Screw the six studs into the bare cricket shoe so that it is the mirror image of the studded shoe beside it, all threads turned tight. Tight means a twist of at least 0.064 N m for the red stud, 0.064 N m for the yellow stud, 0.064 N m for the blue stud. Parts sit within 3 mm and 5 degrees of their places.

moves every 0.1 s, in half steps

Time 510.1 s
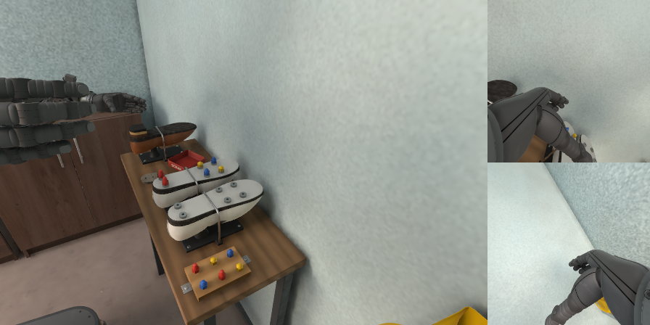C532 R460522307559519579581480445081t513490603i518589604m503590605r489590602l476588586e388573240 L417575443580509441441498419081t513510603i518411604m503411605r489410602l476412586e303607449

R498498500 L498498500
B503500506
B512500520
B523501539
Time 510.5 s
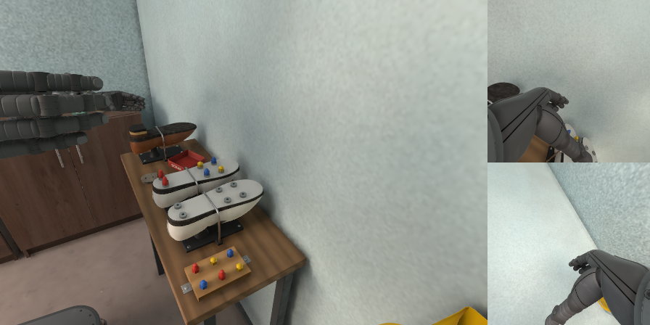C532 R462521312556519581583480447081t513490603i518589604m503590605r489590602l476588586e392573242 L416574446582509444444498417081t513510603i518411604m503411605r489410602l476412586e302607449

R506502506 B533502554
B538502563
L504504506 B539502563
B534502556
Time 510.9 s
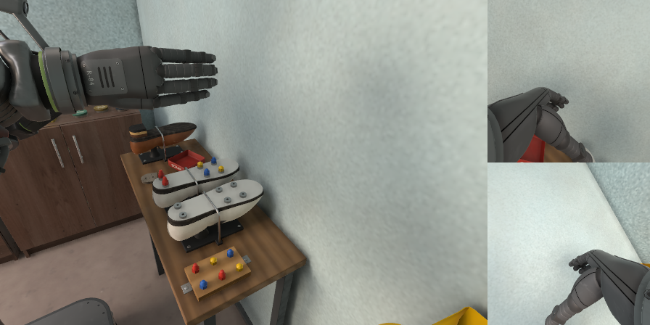C532 R482523345541520589591480462081t513490603i518589604m503590605r489590602l476588586e421573262 L413575469591509459459497409081t513510603i518411604m503411605r489410602l476412586e299607451

B524501541
B512500522
hold
hold
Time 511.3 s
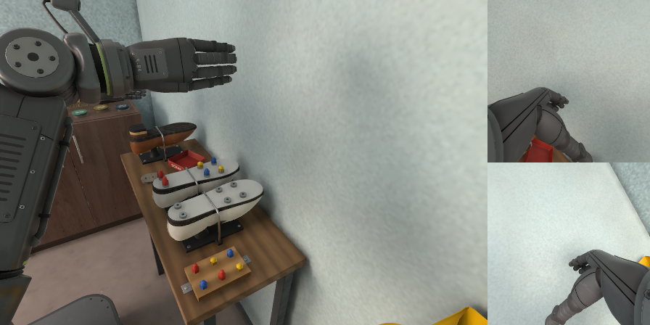C532 R485522356536519591592480468081t513490603i518589604m503590605r489590602l476588586e434573273 L409575475593509464464498407081t513510603i518411604m503411605r489410602l476412586e296607452

hold
hold
hold
hold
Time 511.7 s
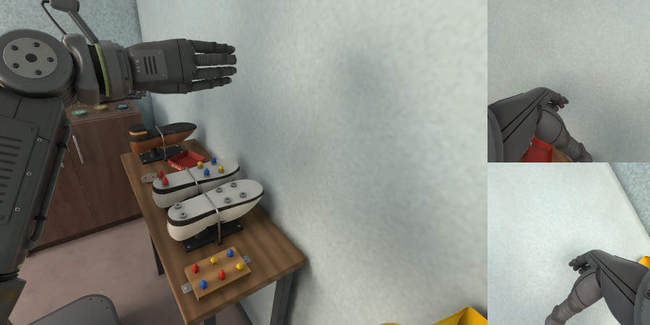C532 R486522356536519591593480468081t513490603i518589604m503590605r489590602l476588586e434573273 L409575476593509464464498407081t513510603i518411604m503411605r489410602l476412586e297607452

hold
hold
hold
hold
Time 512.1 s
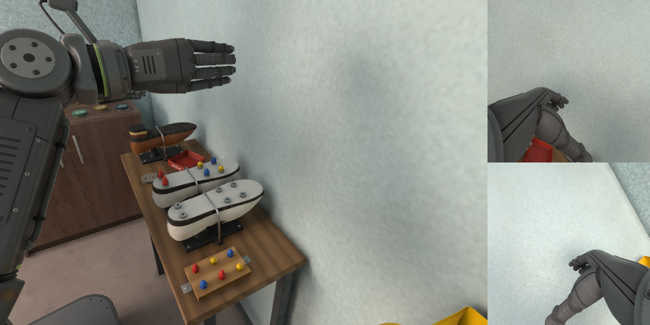C532 R485522356536519591592480468081t513490603i518589604m503590605r489590602l476588586e434573273 L409575475593509464464498407081t513510603i518411604m503411605r489410602l476412586e296607452

hold
Rm500498500
Ri498500500m500483498r500489501l500497502
Ri496500500m500460486r500467495l501480506
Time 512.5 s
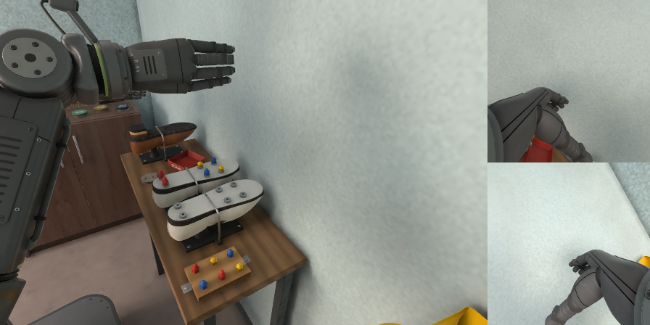C532 R485522356536519591592480468081t513490603i517589604m503585605r489588602l476587586e434573273 L409575475593509464464498407081t513510603i518411604m503411605r489410602l476412586e297607452

Ri496500500m501452466r501448473l505453495
Ri497500500m502465461r502456458l506448471
Rm502486471r502478459l504466461
Rm501497487r501495477l501490469
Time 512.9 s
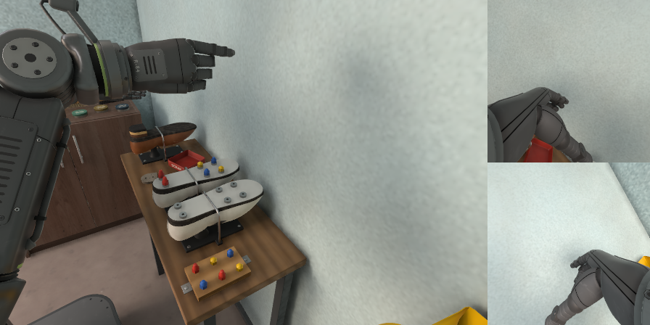C532 R485522356536519591592480468061t513490603i513589604m505537565r491534560l482531559e434573273 L409575475593509464464498407081t513510603i518411604m503411605r489410602l476412586e297607452

hold
Rl500501496
R496500502500498500500r500500499l500501498
R491502509504494504500
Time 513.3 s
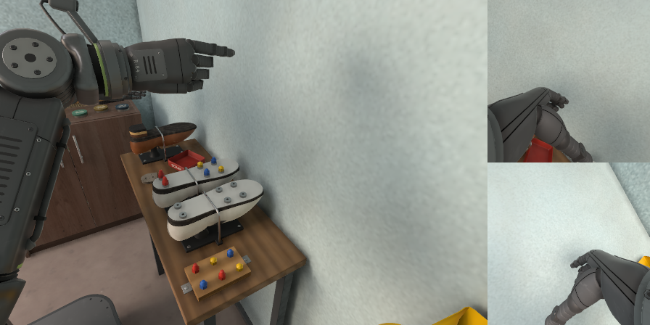C532 R485522356536519591593480468061t513489603i513589604m505537563r492534556l482533551e434573273 L409575475593509464464498407081t513510603i518411604m503411605r489410602l476412586e297607452

R484506521509484509500
R473508536517474515500l501500500
R460512549524462524500e498506500
R447512560533450535500e496504500
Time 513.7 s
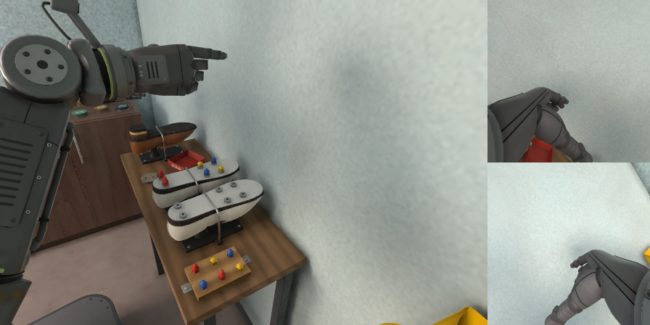C532 R481524362521513597598491480061t513489603i513589604m505536563r492534556l482533550e434574273 L409575475593509464464498407081t513510603i518411604m503411605r489410602l476412586e297608452

R435508565545440546500e494506500
R423498566556432558500e496510502
R417488558565426571500e496514504
R416472546574424584500e496514504
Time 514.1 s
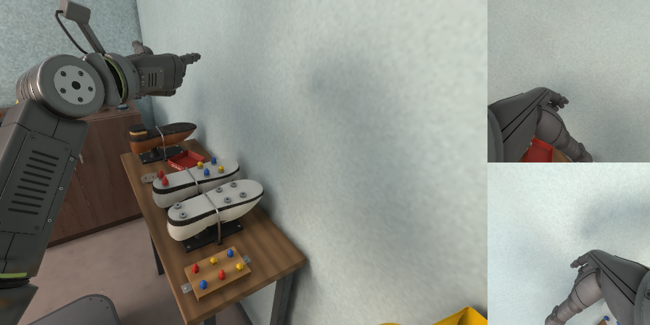C532 R470523372489489599597519513061t513489603i513589604m505536563r492534556l482533550e433575273 L409575475593509464464498407081t513510603i518411604m503411605r489410602l476412586e297607452

R428456527585422599500e494516504
R449444506594424613500e492518503
R483438485600430630500e492518503
R527444466603436644500e492520505
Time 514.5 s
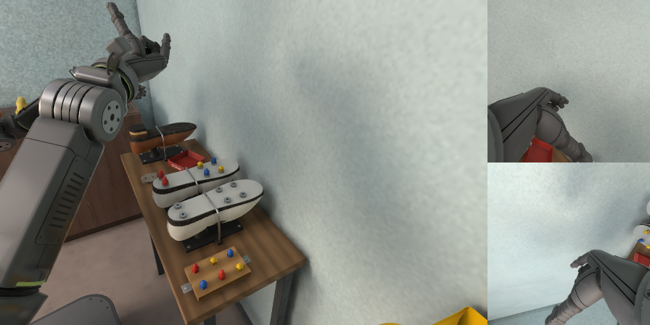C532 R460512373480426565553547571061t513489603i513589604m505536563r492534556l482533550e432578274 L409575475593509464464498407081t513510603i518411604m503411605r489410602l476412586e297608452

R572466451604444658500e492522505
R615504445603452670500e491524507
R644554447601462680500e490524505
R658612454594474688500e490522505
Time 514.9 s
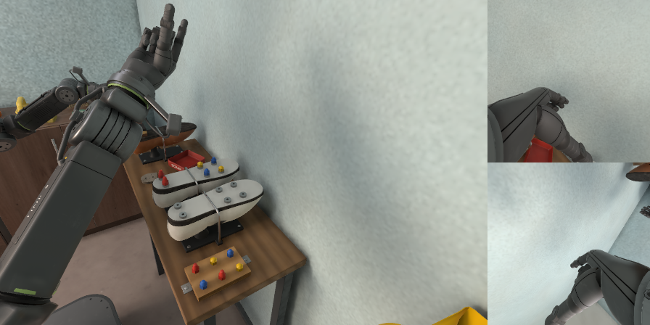C532 R480512363549415518494517598061t513489603i513589604m505536563r492534556l482533550e431581274 L409575475593509464464498407081t513510603i518411604m503411605r489410602l476412586e297608452

R653672468584484693500e490520505
R626726482571494696500e488520503
R583764494559502697500e490516503
R536776505544506690500e496508504
